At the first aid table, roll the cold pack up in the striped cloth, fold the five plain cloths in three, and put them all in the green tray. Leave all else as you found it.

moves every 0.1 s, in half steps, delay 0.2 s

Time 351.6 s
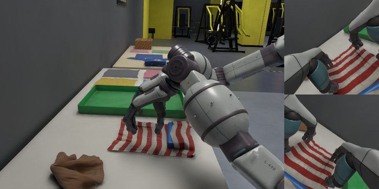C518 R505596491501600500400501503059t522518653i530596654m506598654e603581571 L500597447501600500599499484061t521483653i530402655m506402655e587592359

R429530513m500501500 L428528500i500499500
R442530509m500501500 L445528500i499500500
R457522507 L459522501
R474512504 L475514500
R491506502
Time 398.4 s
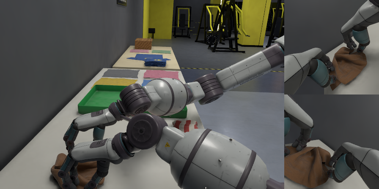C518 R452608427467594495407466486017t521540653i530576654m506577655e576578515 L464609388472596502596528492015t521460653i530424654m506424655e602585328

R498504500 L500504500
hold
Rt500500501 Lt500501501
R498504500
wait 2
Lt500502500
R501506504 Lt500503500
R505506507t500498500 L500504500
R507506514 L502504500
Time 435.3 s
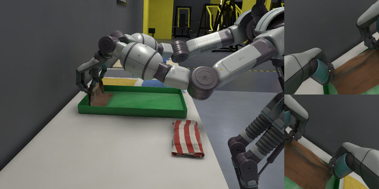C518 R440591590500600500400500502000t521553651i530565654m506567653e562557650 L436591540500600500599500489000t521451652i530433654m506436653e565566498

L500502500
Rm500496498
hold
hold
Rm500496499
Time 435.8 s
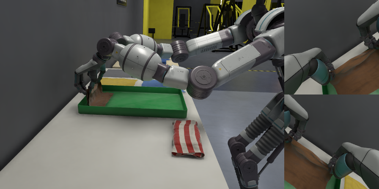C518 R439591590500600500400500502000t521553651i530565654m506566653e562556650 L435592540500600500599500490000t521451652i530433654m506436653e565566498

hold
Ri499491496
R498502500 L496502499
R494508499 L492508500
R492514500 L489514502
R490518500 L487520501502500500500e497498505
R494516499502498502500 L489516502502500502500e500500498
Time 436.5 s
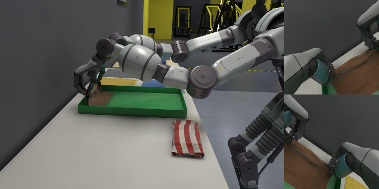C518 R438593591500600500400500502000t521553651i530565654m506566653e562556649 L434594540500600500599500490000t521451652i530433654m506436653e564566499

R500512498501498506500 L498510500501500506500
R508508500500500508500 L509504498502500511500
R515502499499500512500e511524531 L515502497501500513500
R519500498499500512500 L519504496501500513500
R520504501499500512500 L519504498501500513500
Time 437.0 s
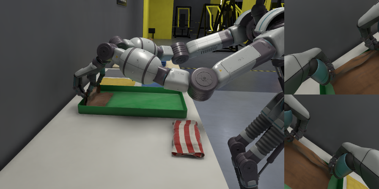C518 R439595590493600500400493501000t521553651i530565654m506566653e563560652 L434596540493600501599507490000t521451652i530433654m506436653e567569496

R519506498499500512500 L518508500502500511500
R518506500499500512500 L517506498501500513500
R519508498499500512500 L519506498501500513500
R518508500501500513500 L521508499501500513500
R519508498501500513500 L519508498502500511500
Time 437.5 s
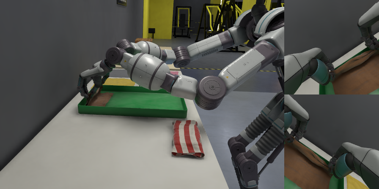C518 R443597590482598500402482501000t521553651i530565654m506566654e568568659 L439598540482598502598519490000t521451652i530433654m506436653e575577490

R516508500499500512500 L516508500502500511500
R516510500499500512500 L515510499501500513500
R515510499499500512500 L515510499501500513500
R515510497499500512500 L515510497501500513500
R515510499501500513500e514518520 L515510499501500513500
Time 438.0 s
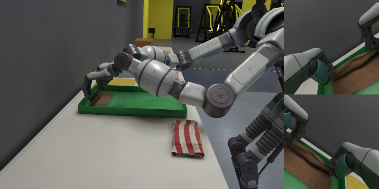C518 R447599589471596500404471501000t521553651i530565654m506566654e573575664 L443600539471596503595529490000t521451652i530432654m506436653e582583485

R515512499501500513500 L515512499501500513500
R513512499499500512500 L513512499501500513500
R512512501499500512500 L513510499501500513500
R512510501499500512500 L511512498501500513500
R513514499501500513500 L513514499501500513500
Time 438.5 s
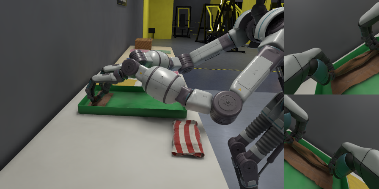C518 R450601589461592501408461501000t521553651i530565654m506566654e577581669 L445602539461592504592539490000t521451652i530432654m506436653e589589482

R511512498501500513500 L513514499501500513500
R513514499499500512500 L513514499501500513500
R513512499499500512500 L511512498501500513500
R512514501500500510500 L510512500501500513500
R510514500500500510500 L510514500502500511500
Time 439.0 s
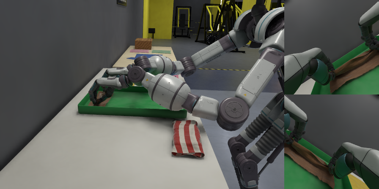C518 R453604589450587501413450501000t521553651i530565654m506566654e582587671 L448605539450587505586550491000t521451652i530432654m506436653e597595481

R506510499500500508500 L508510500500500508500
R504508499501500506500 L504506499501500506500
R502504500 L504510501
hold
L500512500
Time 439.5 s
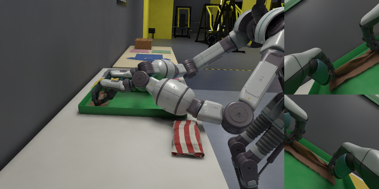C518 R454606589446584501416446501000t521553651i530565654m506566654e585591672 L450606539445583506583555491000t521451652i530432654m506436653e601599481

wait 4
R497500497
hold
hold
hold
Le498490489
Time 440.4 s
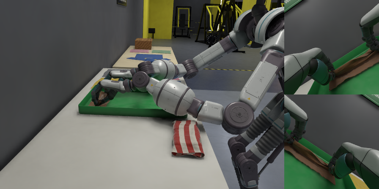C518 R454606589446584501416446501000t521553651i530565654m506566654e585590672 L450606539445583506583555491000t521451652i530432654m506436653e601599481

Le492474472
L498508498e487458456
Re497496503 L498506500e484450453
Le484444455
Le485444458
R502502500 Le484444462
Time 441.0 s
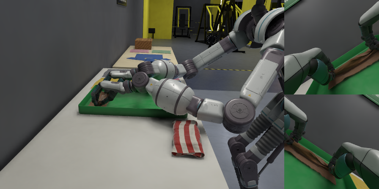C518 R453606589446584501416446501000t521553651i530565654m506566654e584590672 L449607539445584506583555492000t521451652i530432654m506436653e598589472

Le488458473
hold
hold
hold
hold
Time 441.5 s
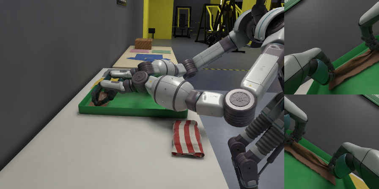C518 R454606589446584501416446501000t521553651i530565654m506566654e584590672 L449607539446584506583555491000t521451652i530432654m506436653e595581466

R504500499 L504500499
R509500498 L508502500
R513502499 L511502498
R513500499 L511502498
R513500499 L511500498
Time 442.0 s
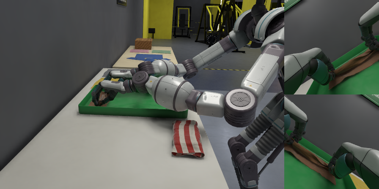C518 R455606589446584501416446501000t521553651i530565654m506566654e585591672 L451607539446584506583555491000t521451652i530432654m506436653e596582466

R511500498 L508500500
R508502500
L502500500
hold
hold
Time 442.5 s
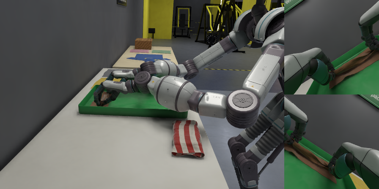C518 R457606588446584501416446501000t521553651i530565654m506566654e586591673 L452607538446584506583555491000t521451652i530432654m506436653e597582465

hold
hold
hold
R502500500
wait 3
R504500501t502508497i499493497m500498498 L502500498t502489496i499509496m500500499
R506498499t501497500i500503500m500506500 L506498499t501500499i500499499m500493501
R508496500t501484502i500512501m500514501 L508496500t500512501i500488500m500485501
